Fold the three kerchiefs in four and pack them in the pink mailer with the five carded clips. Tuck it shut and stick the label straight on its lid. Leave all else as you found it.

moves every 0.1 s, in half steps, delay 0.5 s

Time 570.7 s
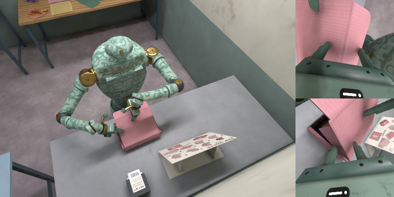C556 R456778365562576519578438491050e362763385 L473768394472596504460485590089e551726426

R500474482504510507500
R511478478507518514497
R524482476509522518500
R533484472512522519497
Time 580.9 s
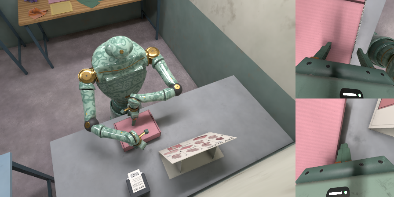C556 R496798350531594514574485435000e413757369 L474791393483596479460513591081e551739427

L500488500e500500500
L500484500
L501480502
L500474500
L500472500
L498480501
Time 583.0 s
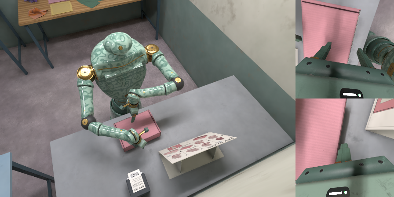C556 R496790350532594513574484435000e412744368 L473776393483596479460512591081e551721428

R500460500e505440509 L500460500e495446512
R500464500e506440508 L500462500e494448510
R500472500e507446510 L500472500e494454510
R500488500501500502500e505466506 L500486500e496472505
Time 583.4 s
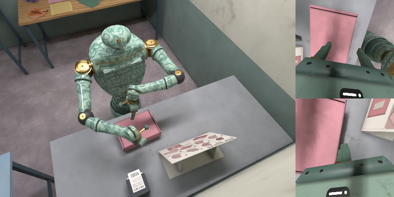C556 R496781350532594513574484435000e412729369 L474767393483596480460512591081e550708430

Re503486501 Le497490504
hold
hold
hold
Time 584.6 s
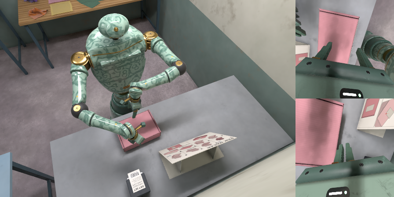C556 R491771347537593507572476435008e405714370 L479756389482597481460510591077e550694435

R468500460479506477500 L529500478506498499496
R474500462479506477504 L521500485506498499500
R482502464479508477500 L512500492506498499496
R486504464476508476503 L505500497
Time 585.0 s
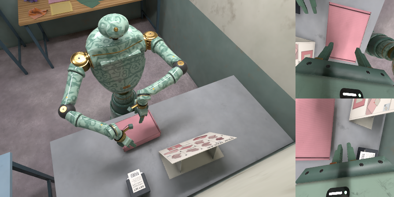C556 R479771337553584489562452437015e383719373 L491756380483598487459505591065e553695436

R490510463476508476500 L502498499502500499496
R491518462479508477503
R493528461479506477500 L500500500500500500496
R495536460477506478504
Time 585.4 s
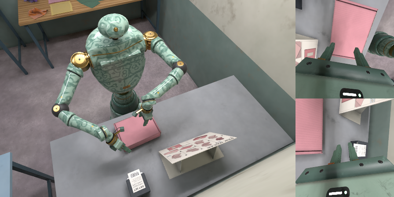C556 R472771329565571474550434444022e373723378 L497756375484598491458501591057e551696435

R499536462481506481500 L500500500500500500496
R502534470485506483500
R504532469485506485503 L500498500499500498496
R505538461482508482500
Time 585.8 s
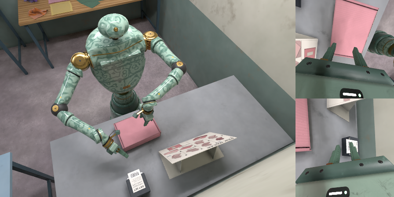C556 R470774321574555460535419453028e371730382 L497756375484598493458500591049e551695435

R505542457481506481500 L501500502500500500496
R507532474486502487500
R503510489 L500500500500500500496
R500502500499502498500 L498498501500500500500
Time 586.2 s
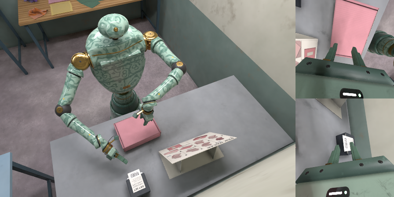C556 R470780315578540452523410462032e374733382 L497756375484598493458500591045e551695435

R498500501 L498498501500500500496
R500500500
L500500500500500500496
hold
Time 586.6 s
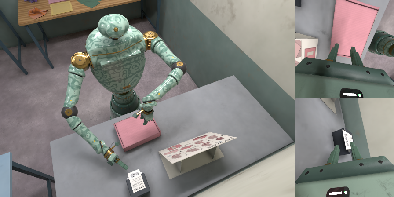C556 R471788307580525445511404473035e386733379 L498756375484598493458500591033e551695435

R507500496498500501497
R521504485497500499500
R531506477497500499497
R535506475497500499497
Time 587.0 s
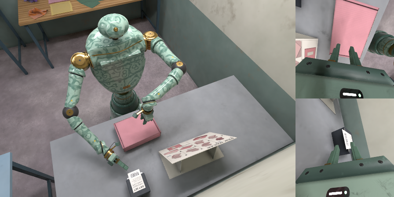C556 R471788307580524445510404473035e386733379 L497756375484598493458500591025e551695435

R530506480497500499497
R528506481497500499497
R523506484499500498497
R517504489500500500497
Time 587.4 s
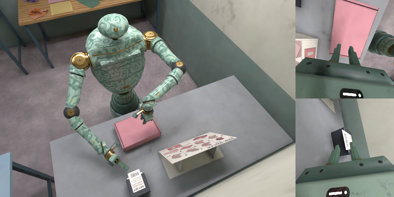C556 R473789305580523445510404474031e392734379 L497756375484599493458500591025e551695435

R507500496498500501497
R502500499498500501497
hold
hold
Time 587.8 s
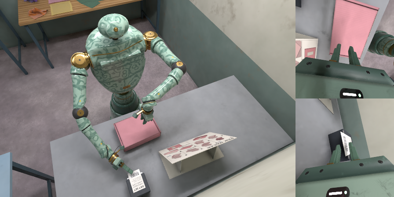C556 R479790300580522445509403476025e405735379 L497756375484599493458500591025e551695435

R500500500500500500497
R498498501500500500497
R498498501500500500497
hold
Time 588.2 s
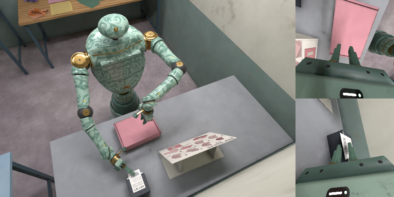C556 R481790299581521445510403476020e408736380 L497756375484599493458500591025e551695435

R501500502500500500496
hold
R500500500500500500497
hold
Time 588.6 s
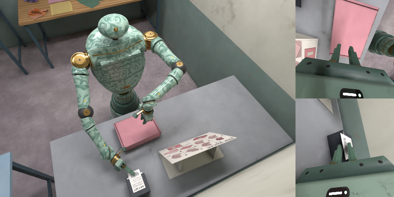C556 R481791300581521445510403476017e408736380 L497756375484598493458500591025e551695435

R500504500500500500497
hold
hold
hold
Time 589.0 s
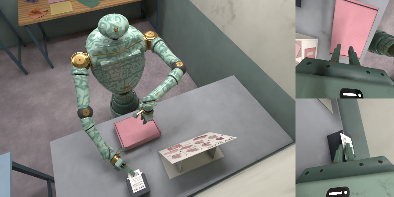C556 R481790300581521445509403477006e407736380 L497756375484598493458500591025e551695435

R500506500
R500500500
R500494500
R498490501
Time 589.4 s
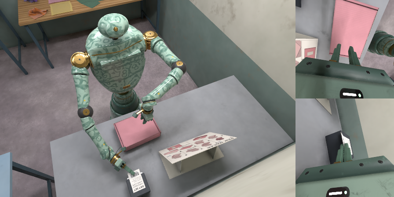C556 R481789299581519444509403479000e408736380 L497756375484598492458500591025e551695435

R499484503
R500484504
R497486504
R497488506
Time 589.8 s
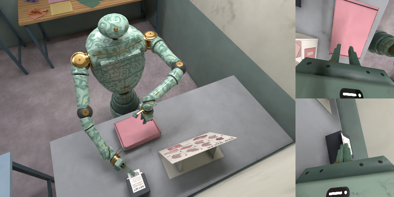C556 R481789299581520445509403478000e406735379 L497756375484598493458500591025e551695435

R495488507
R497488508
R498492505
hold
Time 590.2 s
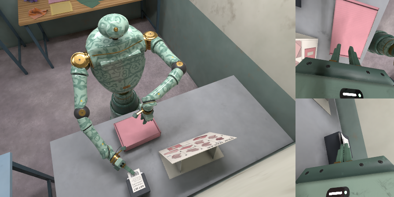C556 R481786300581521445509403477000e402733378 L497756375484598493458500591025e551695435

hold
hold
R497474506497500499500
R494450514495500498500
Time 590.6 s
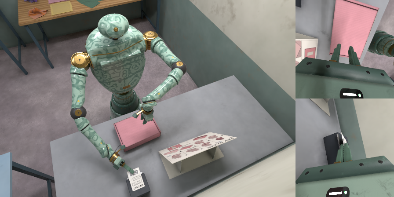C556 R480784301580521445509403477000e398732377 L497756375484598493458500591025e551695435

R491442522494500497500e441494503
R491450531494500497500e443504511
R490456541494500497500
R488460551494498497500
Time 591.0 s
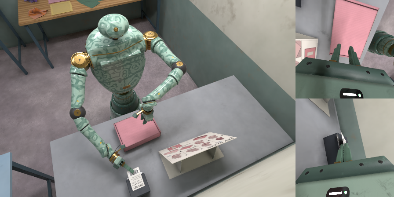C556 R480784301581521445509403477000e397732377 L497756375484598493458500591025e551695435

R487460565494496497500e438518528
R487464579495496498500
R485472593495498498500
R486480595495498498500
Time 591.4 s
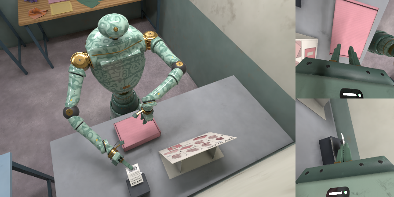C556 R479772307581517444507402481000e383733380 L497756375484598493458500591025e551695435

R490490564
R497496524
hold
hold
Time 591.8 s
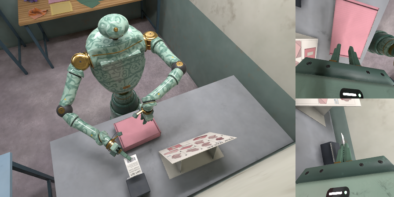C556 R476765321582514445506401484000e370733384 L497756375484598493458500591025e551695435

hold
hold
R498500544
R498500587500498500500
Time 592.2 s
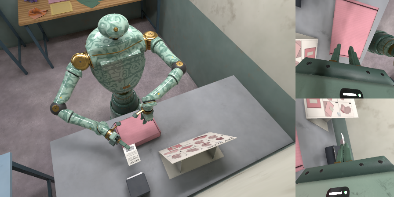C556 R475763332582513445506401486000e366731385 L497756375484598493458500591025e551695435

R498500605
R499500599500498500500
R500500592
R501500585500496500500
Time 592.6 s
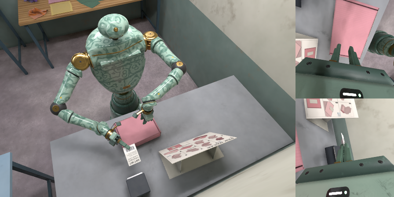C556 R475763332583512445506401486000e366731385 L497756375484598493458500591025e551695435

R502500578
R500502570503498501500
R501502563503498501500
R502502555
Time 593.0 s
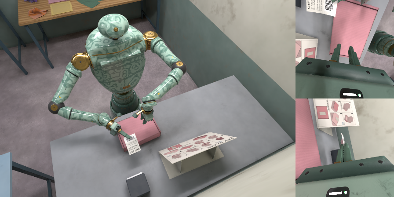C556 R474763353583513446506401486000e362733388 L497756375484598493458500591025e551695435

R504506547500498500500
R503510541
R502524535
R504536529
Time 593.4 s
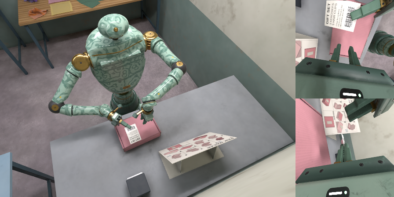C556 R475764369584514448507401485000e361736391 L497756375484598493458500591025e551695435

R504546525
R504548521
R502532512
hold
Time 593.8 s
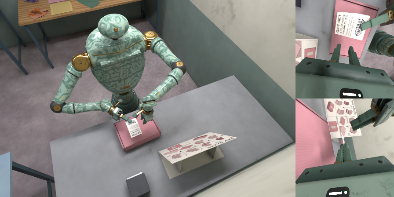C556 R475765377584514448507401485000e361738393 L497756375484598493458500591025e551695435

hold
hold
hold
hold
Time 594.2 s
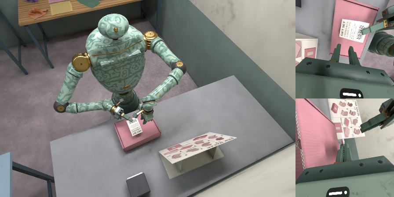C556 R476775383585514449507401485000e364745397 L497756375484598493458500591025e551695435

R501500497
hold
hold
hold
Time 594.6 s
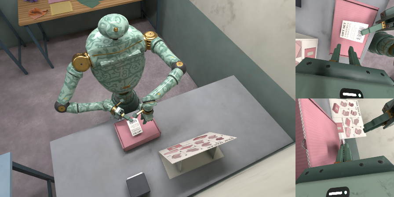C556 R476775383585514449507401485000e364745397 L497756375484598493458500591025e551695435

R498492496511500503500
R495484491521500510500
R499490489524498512500 L497506499
R503504492522498511500 L494516497501500497497
